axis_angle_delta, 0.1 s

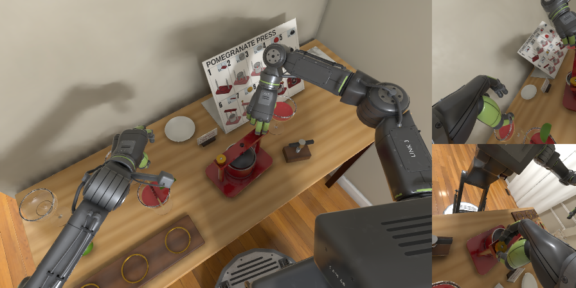R 508 -96 192, 2 2 -100, -79 61 0, 21, tips 15 30 124, 24 65 124, 7 66 124, -10 40 62, -21 39 56. L 471 262 307, 30 -10 -95, -89 32 -31, 44, tips 15 -18 124, 24 -77 125, 7 -76 125, -10 -41 66, -21 -40 59. Base. Camera 96 190 915, 48 -15 -87, -33 -94 -2

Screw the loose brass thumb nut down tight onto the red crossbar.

right position: 0.1 0.0 0.4; rotation: 0.02 0.01 -1.00 27.4; gripper: 0.6; thumb: 0.6 4.0 -2.1; index: -0.3 -2.1 -0.8; middle: -0.1 -2.1 -1.0; ring: 0.0 0.0 -0.2; little: 0.1 0.0 -0.1
left position: -0.1 -0.1 0.0; rotation: 0.95 -0.26 -0.16 0.1; thumb: 0.0 0.0 0.0; index: 0.0 0.0 0.0; middle: 0.0 0.0 0.0; ring: 0.0 0.0 0.0; little: 0.0 0.0 0.0
base: 0.0 0.0 0.0
